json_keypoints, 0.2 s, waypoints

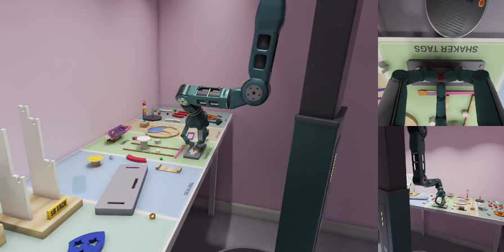R 337 -12 20, 0 0 -100, 18 98 0, 15, tips 0 -15 137, 13 8 137, -14 8 137. Base. Camera -215 845 428, 54 -79 -30, -82 -58 3
{"arm": {"points": [336.7, -11.6, 139.8, 334.2, -28.7, 19.8, 340.3, 5.3, 19.8], "thumb": [0.0, -15.4, 136.6], "index": [13.3, 7.7, 136.6], "middle": [-13.9, 8.0, 136.7]}, "base": [0.0, 0.0, 0.000]}

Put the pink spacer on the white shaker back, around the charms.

{"arm": {"points": [336.8, -11.5, 146.4, 334.1, -28.7, 26.4, 340.3, 5.3, 26.4], "thumb": [0.0, -15.3, 136.6], "index": [13.2, 8.1, 136.7], "middle": [-14.0, 7.5, 136.8]}, "base": [0.1, 0.0, 0.000]}
